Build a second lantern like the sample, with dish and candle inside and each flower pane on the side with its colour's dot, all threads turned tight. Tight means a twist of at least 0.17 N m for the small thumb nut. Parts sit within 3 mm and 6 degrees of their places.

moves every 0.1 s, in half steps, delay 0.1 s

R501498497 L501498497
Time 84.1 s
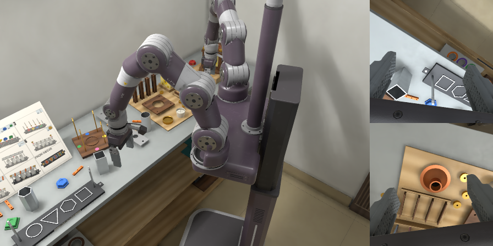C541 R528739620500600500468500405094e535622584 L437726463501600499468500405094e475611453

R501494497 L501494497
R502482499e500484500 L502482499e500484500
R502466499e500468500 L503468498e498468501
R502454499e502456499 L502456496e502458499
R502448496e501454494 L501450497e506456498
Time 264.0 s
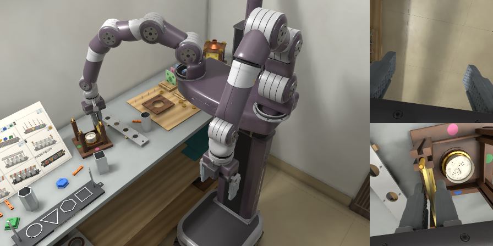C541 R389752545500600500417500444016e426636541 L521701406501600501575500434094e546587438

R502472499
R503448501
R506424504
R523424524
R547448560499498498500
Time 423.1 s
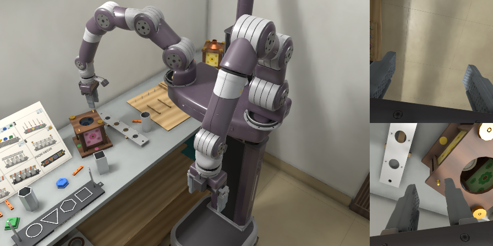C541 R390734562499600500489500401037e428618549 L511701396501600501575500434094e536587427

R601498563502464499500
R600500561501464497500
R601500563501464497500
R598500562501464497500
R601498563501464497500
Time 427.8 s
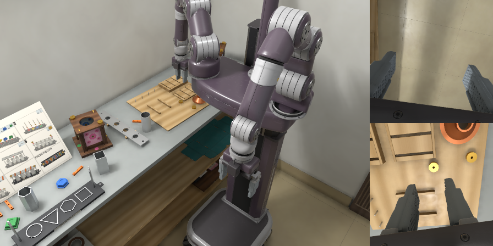C541 R490748623499600500576500435037e496628601 L535701409501600501575500434094e560587440

R501586497
R501562497
R501538497
R501518497
hold
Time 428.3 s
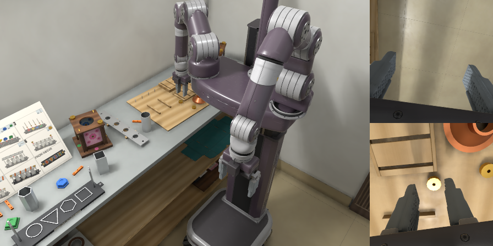C541 R490766623499600500576500435037e495642604 L535701409501600501575500434094e560587440

hold
hold
R496512491
R491528486
R491536486
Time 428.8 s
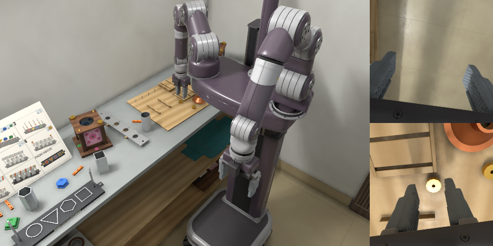C541 R489770621499600500576500435037e494645603 L535701409501600501575500434094e560587440

R494536492
R497530495
R501522497500502500500
R502510499
hold
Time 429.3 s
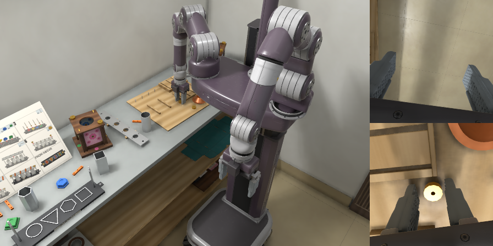C541 R488778620500600500575500434037e493653604 L535701409501600500575500434094e560587440

hold
hold
R503498496
hold
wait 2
R500498500500500500463
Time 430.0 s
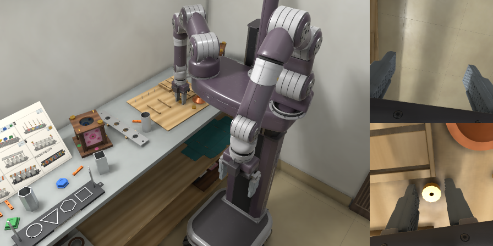C541 R488777620500600500575500434037e493653603 L535701409501600500575500434094e560587440

hold
R501498497
hold
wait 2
R502488499
R502472499
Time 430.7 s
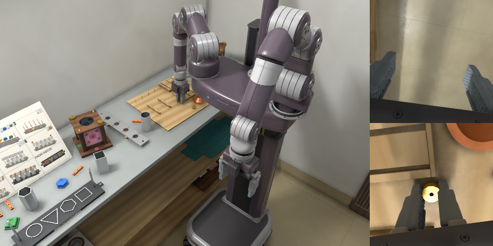C541 R488777620500600500575500434022e493652603 L535701409501600500575500434094e560587440

R501448497
R502418499
R501400497
R501392497
R499388498
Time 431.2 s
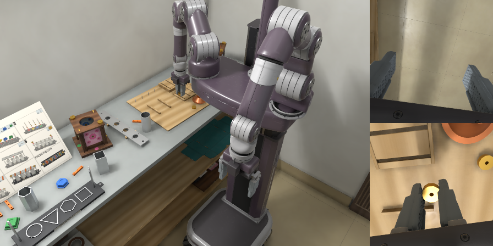C541 R488757620499600501575501434022e494630600 L535701409501600500575500434094e560587440

R498388496497498499500
R476406483500486500500
R439436460500468500500
R413468444497456499500
R399484437497452499500
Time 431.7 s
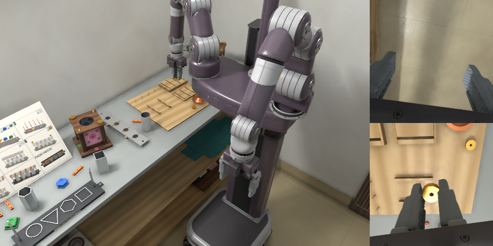C541 R479734614500600501585501447022e487611589 L536701409501600500575500434094e560587440

R394492436498450501500
R396494435499448503500
R397494434499448503500
R399492433499450503500
R397492434499450503500
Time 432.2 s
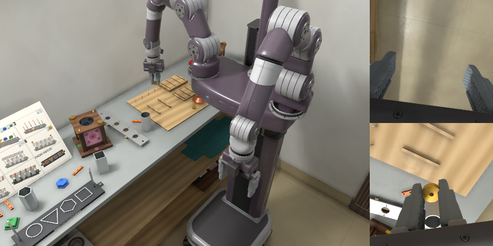C541 R451732597501600501600499492022e469611575 L535701408501600500575500434094e560587440

R396494435498448501500
R397494434498448501500
R397494434497448504500
R397494434497450504500
R397492434498450501500
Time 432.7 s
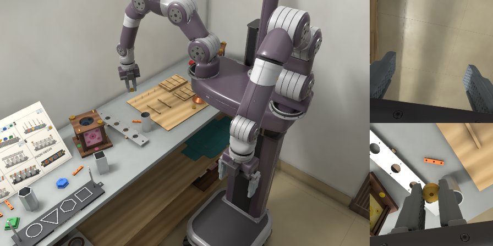C541 R422731579500600500592500539022e454615561 L535701408501600500575500434094e560587440

R395492433498448501500
R397494434499448503500
R401494437499450503500
R409494444499456503500
R427494453499464503500
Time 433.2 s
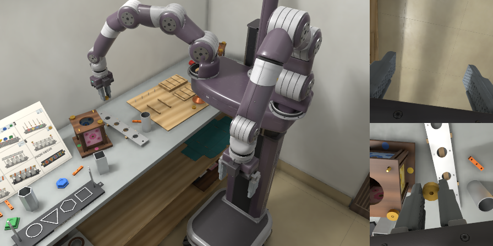C541 R394729562501600500564499577022e443626549 L535701408501600501575500434094e560587440

R448496465499472503500
R471496481499484503500
R489496492
hold
hold
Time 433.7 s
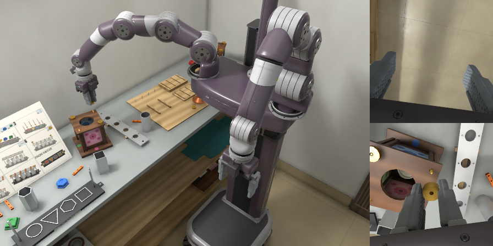C541 R384729556500600500550500587022e440631546 L535701408501600501575500434094e560587440

hold
hold
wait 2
R504496503
hold
hold
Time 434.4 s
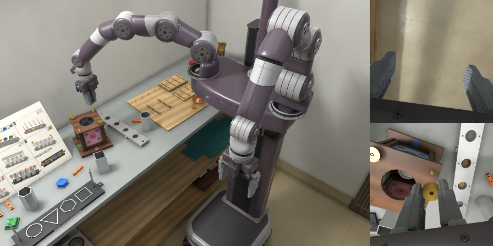C541 R384729556500600500550500587022e440631547 L535701408501600501575500434094e560587440

hold
R499516503
R495534504
R497538504
R499530503
R503522501503500501500
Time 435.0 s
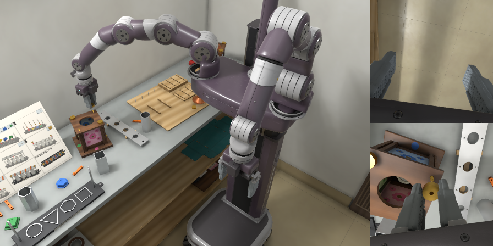C541 R382736556500600500550500587022e438638547 L535701408501600501575500434094e560587440

R504516500
hold
hold
R503498501
hold
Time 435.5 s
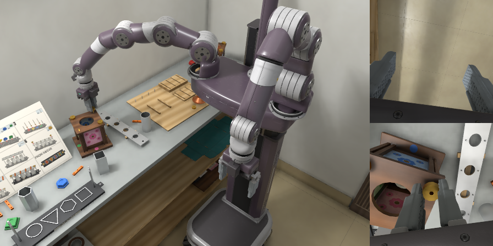C541 R382739557500600501550499587022e438640547 L535701408501600501575500434094e560587440

hold
hold
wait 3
R503498501498498501500
R503500501
R504500500500500500500
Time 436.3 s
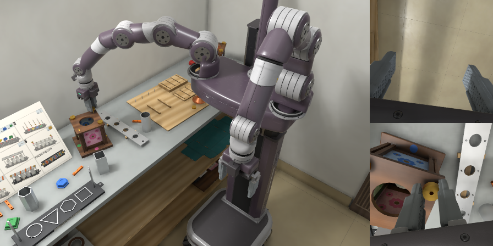C541 R382739557500600500549500587022e438640547 L535701408501600501575500434094e560587440

R505502497
R505502497
R504504498
R504504498
hold
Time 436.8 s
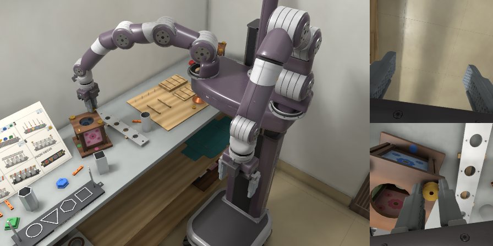C541 R383741557500600501549499587022e438641547 L535701408501600501575500434094e560587440

hold
R504504500
R504508500500508500500
R504504498498548501500
R504504498498592501500
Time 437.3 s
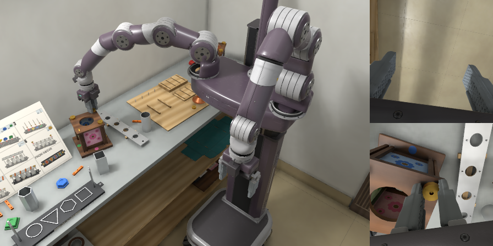C541 R383741557499600501562500578022e438642547 L535701408501600501575500434094e560587440

R503504496498612501500
R501504497498614501500
R501504497498614501500
R501504497498618501500
R498504496498616501500
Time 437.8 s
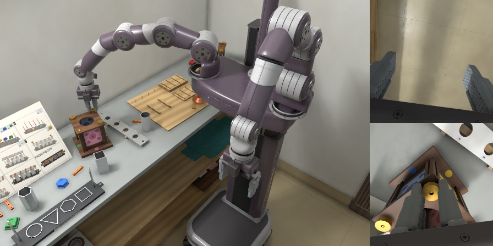C541 R383741557500600501598500481022e437643547 L535701408501600501575500434094e560587440

R498504496498616501500
R497504499498614501500
R497504499499616503500
R497504499499614503500
R496504500499614503500
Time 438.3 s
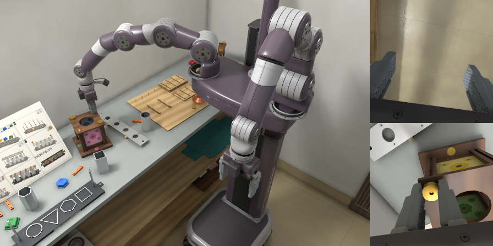C541 R383742557500600501528501404022e437643547 L536701408501600501575500434094e560587440

R496504502499616503500
R496504502499614503500
R496504502499614503500
R497504504501616502500
R497504504501616502500
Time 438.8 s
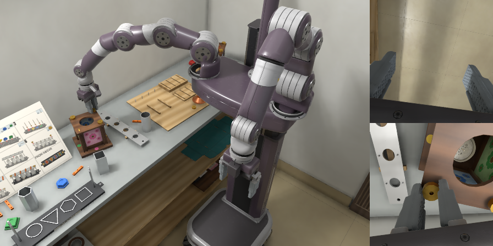C541 R383742557500600501427501431022e437643547 L535701408501600501575500434094e560587440

R499504503499616503500
R499504503501616502500
R500504504501614502500
R502504504501616502500
R502504504501618502500
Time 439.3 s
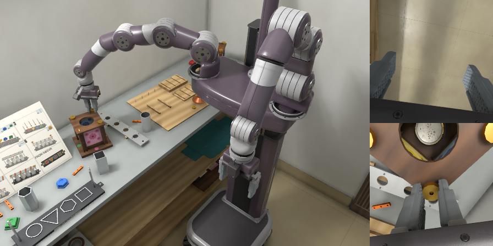C541 R383742556500600500406500533022e437643547 L535701408501600501575500434094e560587440

R504504503501616502500
R504504503501616502500
R503504501501616502500
R504504500500608500500
R504504500500566500500
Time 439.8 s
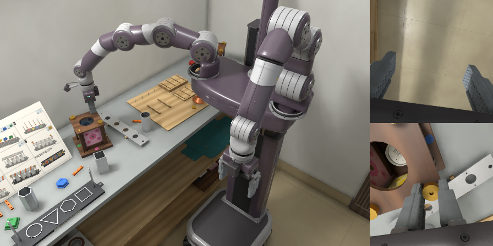C541 R382742557500600500484500599022e437643547 L535701408501600501575500434094e560587440

hold
R504502500500504500500
hold
R504502500500500500511
R503502501500494500500
